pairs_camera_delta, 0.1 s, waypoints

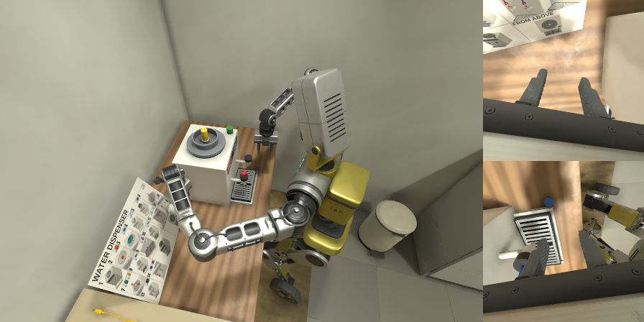R 118 -47 1189, 0 71 71, 99 7 -8, 47. L -253 181 1011, 1 65 76, 52 -66 55, 50. Base. Camera 1066, -1 -65 -76

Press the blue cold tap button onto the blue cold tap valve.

R: position x=+3 y=+2 z=+11 rotation rx=+0.7 ry=+9.1 rz=+10.6 | L: position x=+0 y=+0 z=+0 rotation rx=+0.4 ry=-0.7 rz=+0.5 | base forward=+0 left=+0 turn_left=+0.0
